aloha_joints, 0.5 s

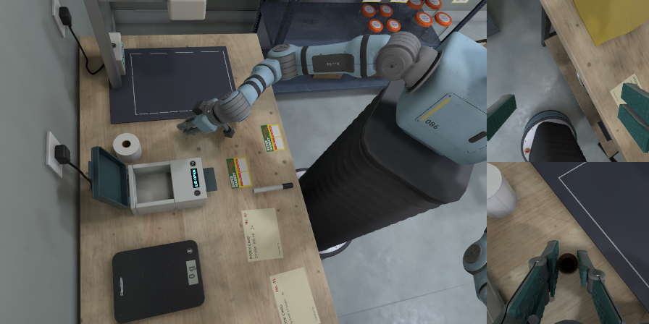R joints 10 55 92 23 -95 78, 354 -594 966, 9 -54 -84, -99 -16 0, 24. L joints 56 4 76 13 -114 -158, 565 206 1070, 30 -15 -94, 27 -93 24, 120. Torso joints 420. Camera 755 -302 1800, -43 -10 -90, -54 82 17
[0.981, 0.077, 1.318, 0.233, -1.985, -2.759, 1.00, 0.169, 0.967, 1.611, 0.393, -1.660, 1.358, 0.20, 0.420]

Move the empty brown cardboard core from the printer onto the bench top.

[0.981, 0.077, 1.319, 0.233, -1.985, -2.759, 1.00, 0.159, 0.927, 1.572, 0.352, -1.616, 1.347, 0.15, 0.420]
